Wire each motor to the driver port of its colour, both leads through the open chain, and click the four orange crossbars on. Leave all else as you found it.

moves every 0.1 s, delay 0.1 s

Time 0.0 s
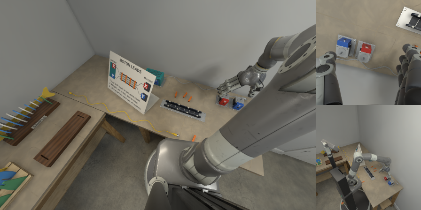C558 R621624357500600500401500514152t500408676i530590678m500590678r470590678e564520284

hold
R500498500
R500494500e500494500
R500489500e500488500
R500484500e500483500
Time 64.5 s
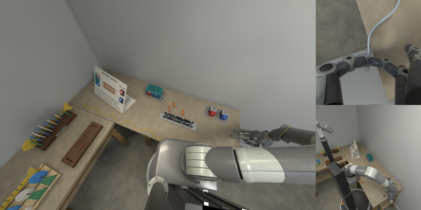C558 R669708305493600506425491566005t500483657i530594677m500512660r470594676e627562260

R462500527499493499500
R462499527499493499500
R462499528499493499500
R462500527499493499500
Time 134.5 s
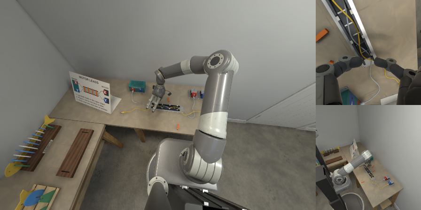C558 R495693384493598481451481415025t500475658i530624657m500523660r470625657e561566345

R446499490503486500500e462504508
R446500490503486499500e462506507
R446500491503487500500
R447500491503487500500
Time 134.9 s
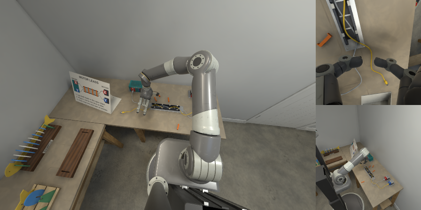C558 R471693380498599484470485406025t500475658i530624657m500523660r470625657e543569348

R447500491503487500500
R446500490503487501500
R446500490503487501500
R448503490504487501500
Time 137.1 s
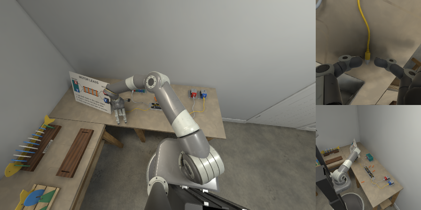C558 R419712370501600495518495402025t500475658i530624657m500523660r470625657e500594345

R501517499
R500512500
R500506500
hold
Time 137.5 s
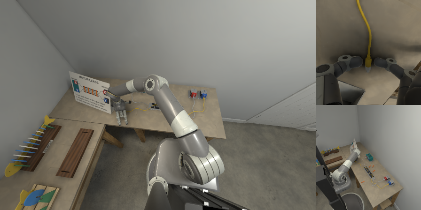C558 R419717370501600495518495402024t500475657i530624657m500523660r470625657e499597346

hold
R501501499499500500500t500504500m500495500
hold
Rm500495500
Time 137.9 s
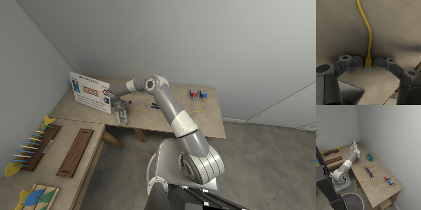C558 R419717370501600495518495402019t500477657i530624657m500520660r470625657e499598346

R500501499t500503501m500495500
Rt500503501m500495500
Rm500495500
Rt500503500m500495500
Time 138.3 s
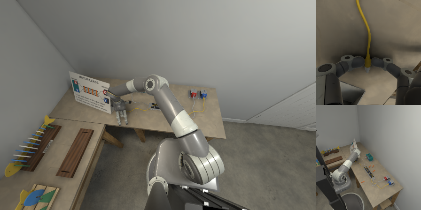C558 R419717370501600495518495402012t500480658i530624657m500515660r470625657e499598346

Rt500501499m500497498
Rt500506496i500496504m500489493r500495504
Rt500511494i500493506m500482488r500493506
R500499500t500512493i500493506m500480487r500493506
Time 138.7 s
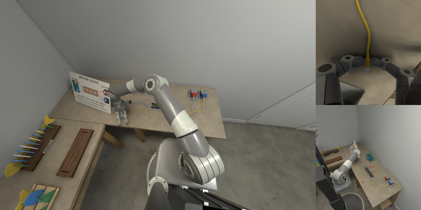C558 R419718370501600495518495402008t500481657i530622659m500512658r470621660e499598346

R500496500t500513494i500492506m500480489r500492506
R500491500t500514493i500492506r500492506
R500487500i500492506r500492506
R500484501i500492505r500492505
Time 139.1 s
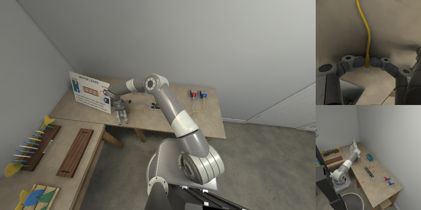C558 R419714370501600495518495402006t500482658i530612667m500511658r470612667e499595346

R500483501i500492505r500492505
R500486501i500492505r500492505
R501493501i500492505r500492505
Rt500513492i500492504r500493504
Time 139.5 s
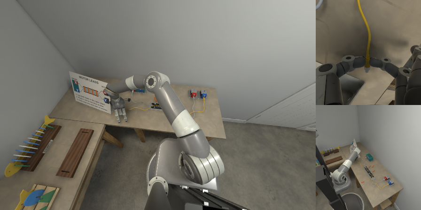C558 R419709371501600495518494402006t500482658i530603672m500511658r470603673e500592345

R500500500
hold
Ri500496501
R501500501500501500500
R504500505499505500500
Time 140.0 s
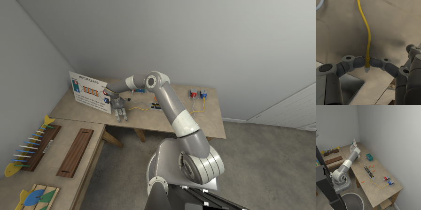C558 R419709371501600494518494402006t500482658i530596676m500511658r470599675e500592345

R507499509497511500500
R511499513495517500500
R513500516494521500500
R514501518494523501500
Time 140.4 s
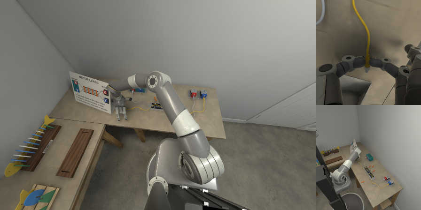C558 R423709375499599489498489401006t500482658i530594676m500511658r470599675e504594348

R515501518494523501500e518510510
R515500517494522502500
R515500517494522502500
R515500517494523503500t500514491m500482490r500498500
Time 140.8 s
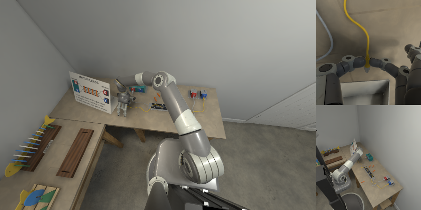C558 R429709383492598481464480409006t500482658i530594676m500511658r470599675e512598352

R515500517495523503500
R515500517495522504500
R515500517495522505500r500498501
R515501517496523505500
